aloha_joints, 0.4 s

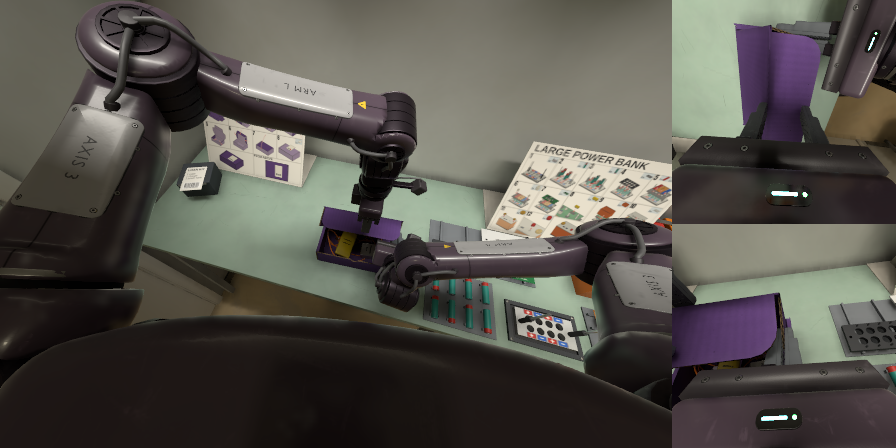R joints 65 38 -109 123 -61 -97 173, 433 -133 144, 87 -14 -47, -17 -98 -3, 2. L joints 106 3 -109 92 -71 14 82, 437 -42 213, 2 0 -100, -99 12 -2, 45. Torso joints 823. Base. Head 6 58. Camera 120 8 699, 52 5 -85, 10 -100 0
[1.846, 0.061, -1.909, 1.608, -1.242, 0.241, 1.425, 0.41, 1.140, 0.661, -1.907, 2.145, -1.058, -1.687, 3.016, 0.02, 0.823, 0.000, 0.000, 0.000, 0.099, 1.021]

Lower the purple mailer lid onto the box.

[1.826, 0.051, -1.924, 1.584, -1.229, 0.246, 1.408, 0.42, 1.156, 0.667, -1.913, 2.152, -1.040, -1.671, 3.000, 0.15, 0.822, 0.000, 0.000, 0.000, 0.097, 1.020]
